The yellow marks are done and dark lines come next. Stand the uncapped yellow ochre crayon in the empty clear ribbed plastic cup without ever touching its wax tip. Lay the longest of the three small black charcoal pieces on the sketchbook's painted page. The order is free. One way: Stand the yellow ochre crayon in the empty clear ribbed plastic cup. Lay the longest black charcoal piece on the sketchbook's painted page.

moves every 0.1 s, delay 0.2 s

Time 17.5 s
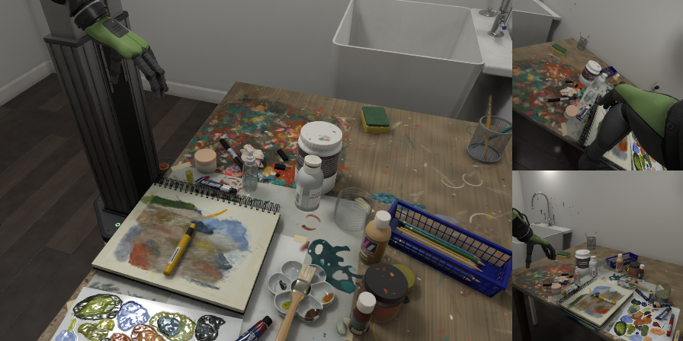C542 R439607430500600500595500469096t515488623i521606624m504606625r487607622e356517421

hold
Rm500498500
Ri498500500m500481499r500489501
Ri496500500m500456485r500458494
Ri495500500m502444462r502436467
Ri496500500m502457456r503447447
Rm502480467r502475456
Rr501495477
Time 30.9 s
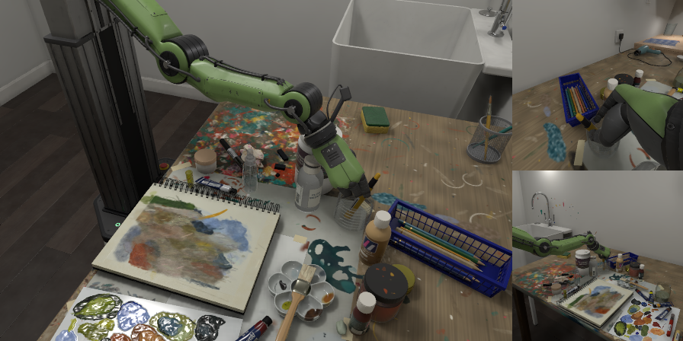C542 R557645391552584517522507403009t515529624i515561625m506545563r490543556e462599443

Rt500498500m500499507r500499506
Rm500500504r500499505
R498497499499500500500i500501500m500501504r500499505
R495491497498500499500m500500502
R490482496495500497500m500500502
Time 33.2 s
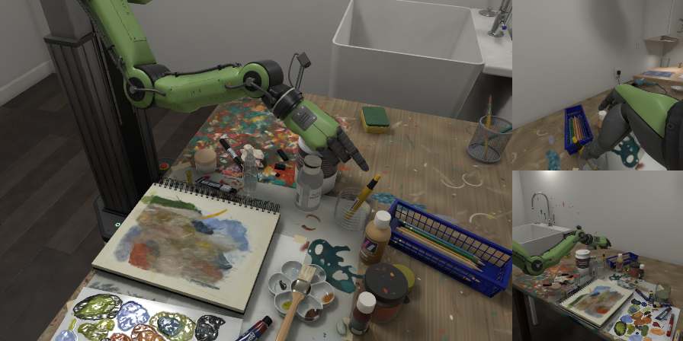C542 R546621390569573501525477406065t515493624i515602625m507544574r490540566e442615441

hold
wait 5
R498498507497498503500t500502500i500496501
R496495516494494506500t500510501i500485501
R493492531490490509500t500514501i500483498
R490490545486486511500t500514499i500486495
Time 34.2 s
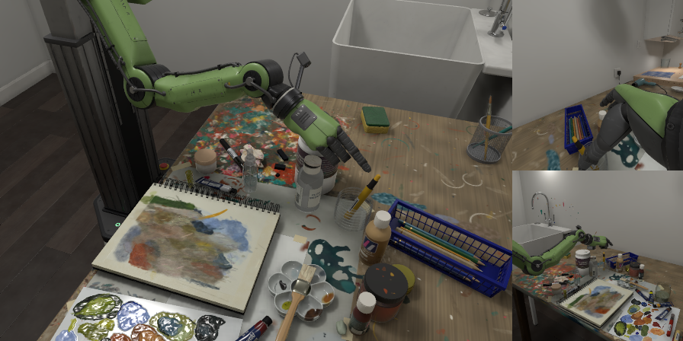C542 R546621391568574501527476407072t515488623i515605624m507544574r490540566e441615442

R489492554485483511500t500513493i501487483
R488495557485482510500t500514484i501489485
R487499558485481509500t500511485i501490489
R486503557485481509500t501511489i501490497
R485509553485481510500t501511495i501490499
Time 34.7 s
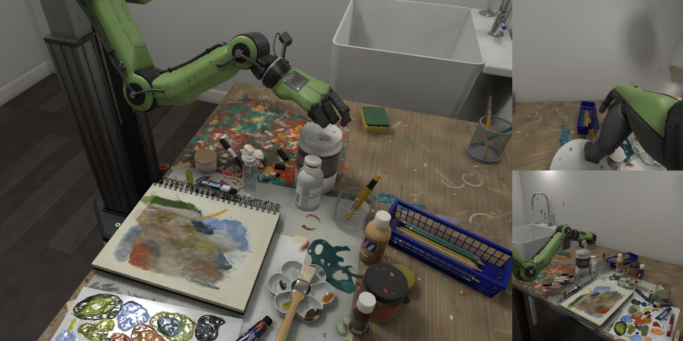C542 R539617417553585496558461428034t516512614i516577609m507544574r490540566e436625454

R485514547485481511500i500495500
R486522538486483514500t500503499i500496500
R488528528487484516500i500498500
R489534520488485518500t500499500
R489539514490485519500t500503500
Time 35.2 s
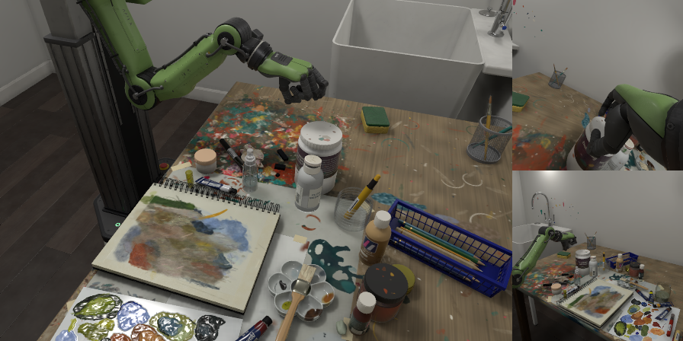C542 R529625440536592487585461464017t517524606i517567608m507544574r490540566e432631470

R489543510491486520500t501504500
R489545506492486520500t500501500i500499500
R489546504493487518500t500502499i500496499m500500499r500500499
R490543502495489515500t500502500i500499500m499500500r500500501
R493533501497493510500t500503499i500498499r500500499
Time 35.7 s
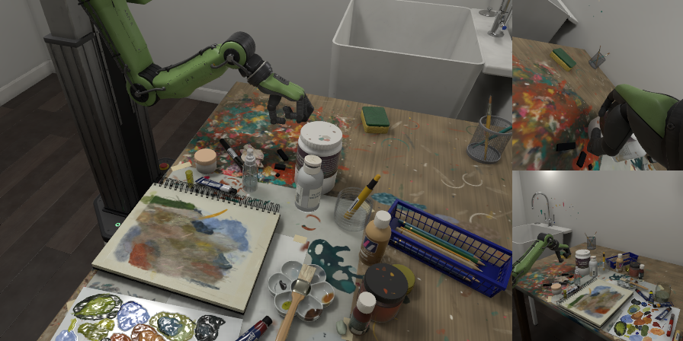C542 R522648445508597475599491494014t517526606i517566608m507544574r490540566e430633475

R497520500499497505500t501501501i500502501m500500501r500500501
R499509500
hold
Ri500501500
R500500500
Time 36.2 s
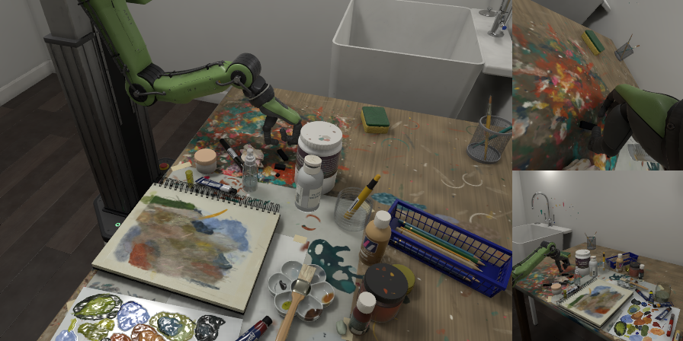C542 R519660445498596472600503504012t518528606i518565608m506544574r490540566e429633476

R500501500
R500507500
R500512499
R500514499
R500513500
R500511500
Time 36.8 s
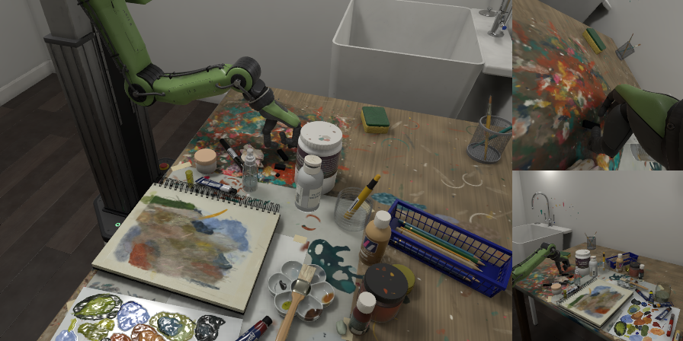C542 R519663445498596472600503503012t518528607i518566608m506544574r490540567e429633476

R500508500
R500504500
hold
hold
Rt499505499i500495500
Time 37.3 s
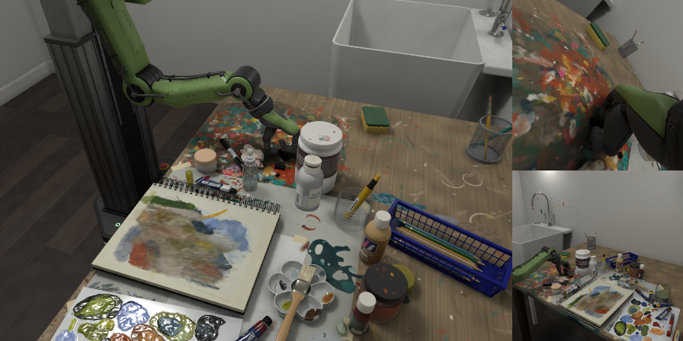C542 R519668445498596472600503503012t518528607i518566608m506544574r490540567e428633476

hold
hold
Rt500502500i500495500
hold
Rt501501500i501496500
Rt500499500i500500501
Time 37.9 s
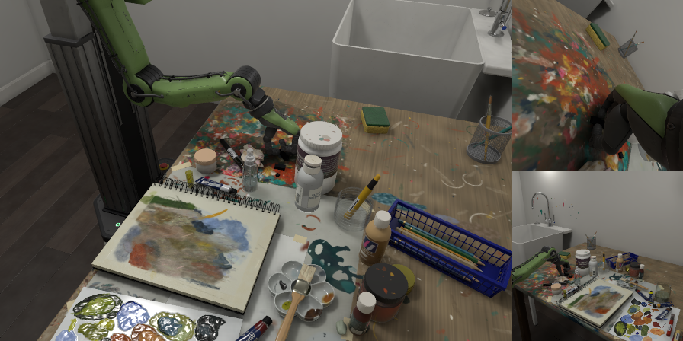C542 R519668445498596472600503503004t517533606i518560607m506544574r490540567e428633476

Rt500501499i500498499m500500499r500500499
Rt500503498i500497498m500500497r500500497
hold
Rt501504499i501495499m500500497r500500497
Rm500500497r500500497
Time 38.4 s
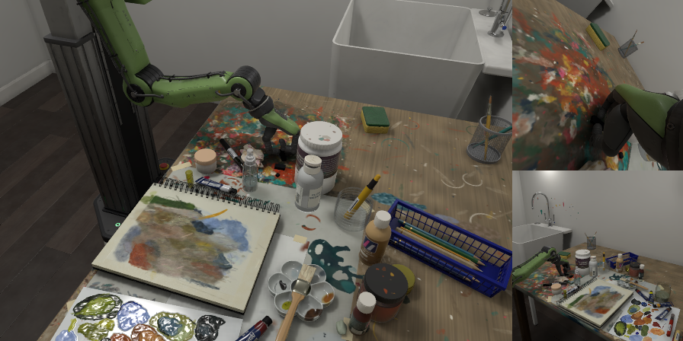C542 R519668445498596472600503503003t517534605i518559607m506544573r490540565e428633476

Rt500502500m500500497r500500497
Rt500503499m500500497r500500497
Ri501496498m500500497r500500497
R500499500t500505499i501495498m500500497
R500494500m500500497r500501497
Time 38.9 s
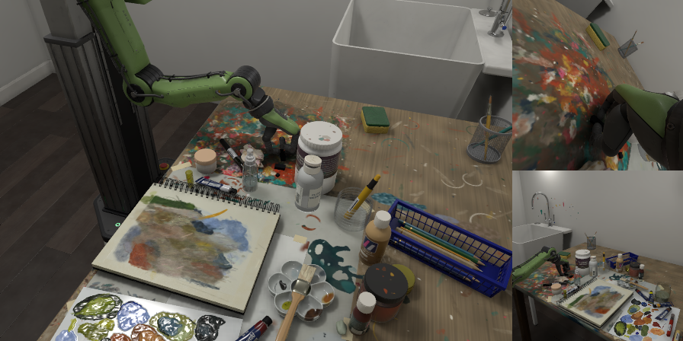C542 R519668445498596472600503503002t518534606i519558608m507544568r490540560e428633476

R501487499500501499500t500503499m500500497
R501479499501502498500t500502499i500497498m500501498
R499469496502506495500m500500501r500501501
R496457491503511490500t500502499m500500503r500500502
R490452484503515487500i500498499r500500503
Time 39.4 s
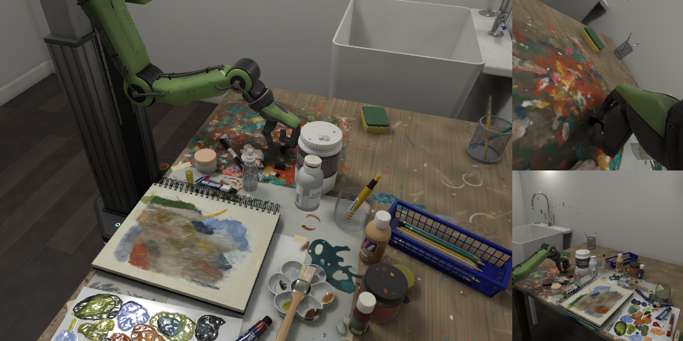C542 R519661445499596473600501501002t518534606i519557608m507544564r490541557e428633476

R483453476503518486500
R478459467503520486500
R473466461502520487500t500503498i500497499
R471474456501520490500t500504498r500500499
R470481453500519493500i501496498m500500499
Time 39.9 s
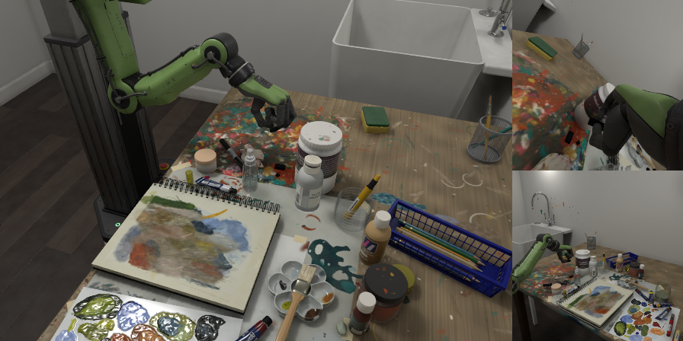C542 R512638432515596476593478469002t518534607i518557608m507544567r490542560e421633465

R471491451500519497500t500504498m500500498r500501498
R473502449500518502500t500503498i500497498
R475513449500517506500i500497498
R476520452501516510500t501504498i501496498
R474525455502516512500r500500499
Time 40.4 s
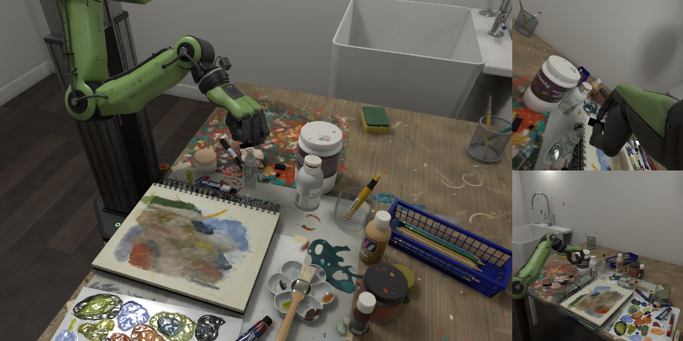C542 R496634404509595471574474438002t517534606i518557608m507544565r490542558e405623438

R473528458502515513500i501495498m500501499
R472531462503514514500t500505498m500501498r500501498
R471531467504512513500
R475529475503510510500
R482525484503507507500
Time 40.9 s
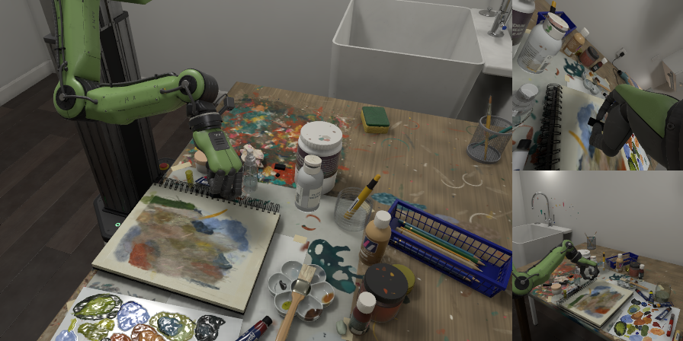C542 R482648384482596477560492420002t518534606i519557608m507545564r490543557e405619432

R489519491502504503500
R494515496t500503499i500497498m500500501r500499501
R497512498m500499503r500499502
R499510500501500500500r500498503
R500506500m500499503r500499503
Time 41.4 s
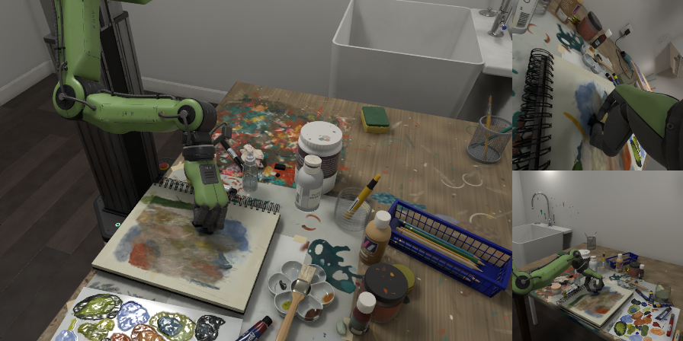C542 R475660377472595483553500415002t517534607i518557608m507545564r490543557e405618432

R500504501
hold
Ri501496498
Rt502504498m500500499r500500499
Rt501502499i501498499
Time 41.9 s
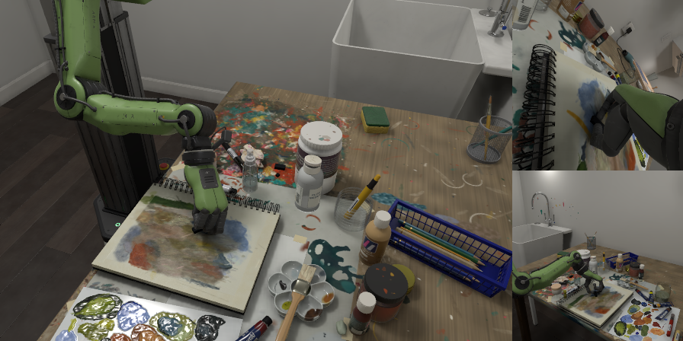C542 R475662378472595484552501415002t517534606i518557608m507544567r490542560e406619432

Rt499500500i499500500m500500501r500500501
Rt499498500i499502500m500500501r500500501
Rt499497500i499503500
Rt500495502i499504500
Rt500492501i499510500m500500502r500499501
R500500500i498513500m500500504r500499503
Rt501494500i499512500m500500505r500499505
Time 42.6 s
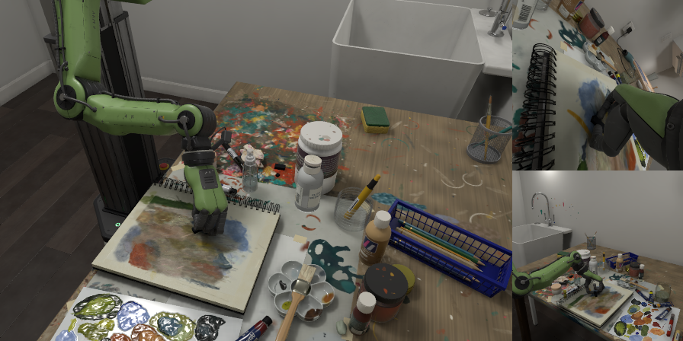C542 R475662378472595484552501415006t516531606i518560607m507544567r490542560e406619432

Rt501498499i499508500m500500504
Rm500500503r500500503
R500496500
R501490500499500500500i500500501
R501481500498500500500i500497500
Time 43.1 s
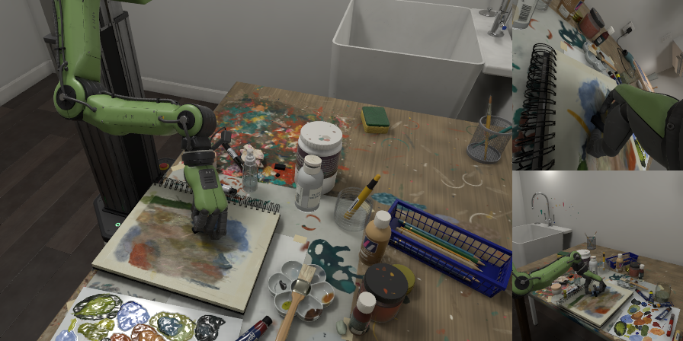C542 R475662378472595484552501415020t517524606i517574607m507544573r490540565e406619432

R501470500496500500500i501495500
R501462500495501499500
R502459501495501498500
R501464501495501499500
R501475501
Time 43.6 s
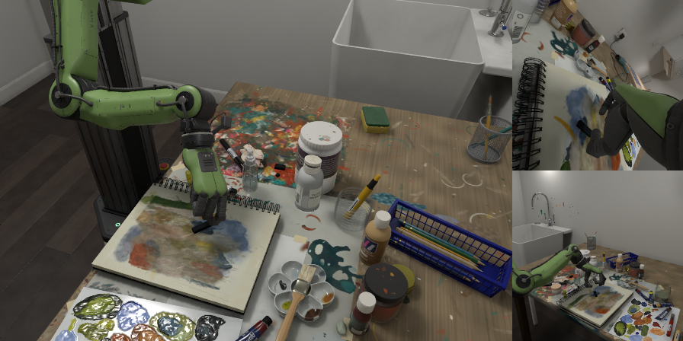C542 R475650377473594479552496415018t517524606i517570607m507544574r490541566e405616429

R500486500498500500500
R500495500
R500499500
hold
hold
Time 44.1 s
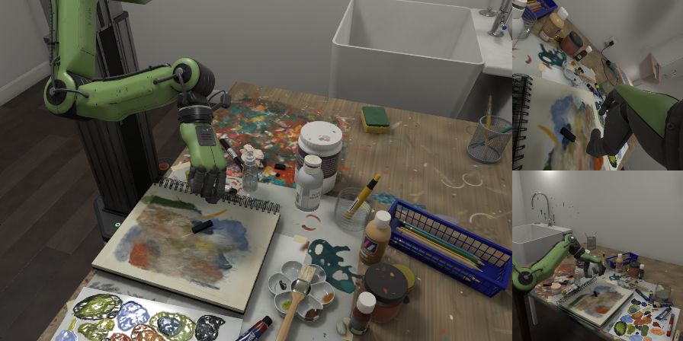C542 R476638377474593474552491415018t517524606i517570607m507544574r490541566e405613426

hold
hold
hold
hold
hold
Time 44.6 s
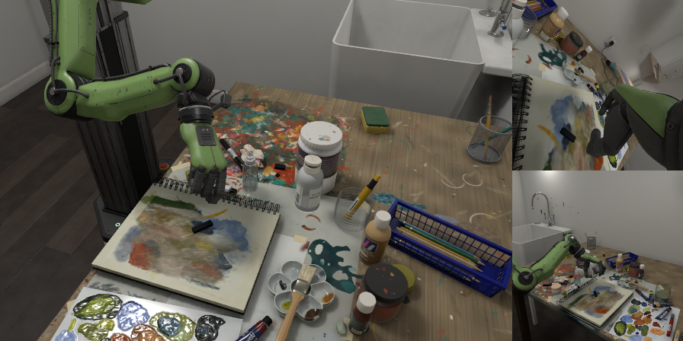C542 R476638377474593474552491415018t517524606i517570607m507544574r490541566e405613426

hold
hold
hold
hold
hold
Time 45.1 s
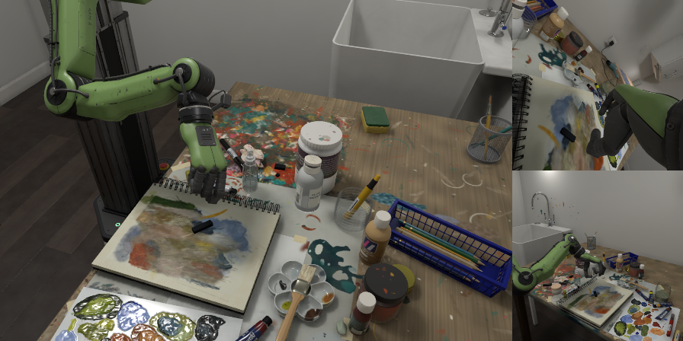C542 R476638377474593474552491415018t517524606i517570607m507544574r490541566e405613426

done
